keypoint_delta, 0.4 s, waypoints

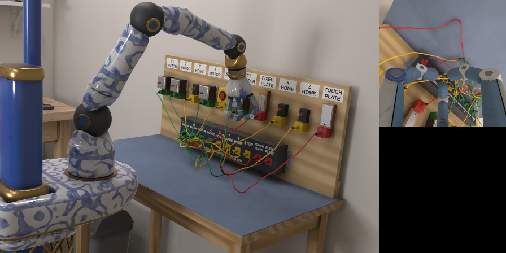R 202 332 1597, 21 97 14, -88 13 46, 17, tips 0 -17 133, 15 9 133, -14 8 133. Base. Camera 582, 2 23 97, 100 -7 0

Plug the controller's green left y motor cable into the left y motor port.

done
